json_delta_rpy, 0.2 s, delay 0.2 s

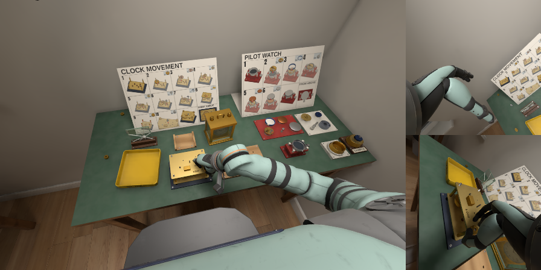R 313 -73 84, 0 0 -100, 77 64 0, 11, tips 15 23 90, 14 56 91, 6 36 63. L 535 194 565, 0 0 -100, -100 0 0, 81, tips 13 10 103, 18 -89 104, 3 -90 105. Base. Head -12 53. Camera 73 -15 653, 57 -12 -81, -21 -98 0

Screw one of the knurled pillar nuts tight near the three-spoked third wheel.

{"right": {"position": {"x": 0.0, "y": -9.6, "z": 0.1}, "grip": 0.12, "thumb": {"thumb_x": 1.5, "thumb_y": -3.8, "thumb_z": 2.4}}}
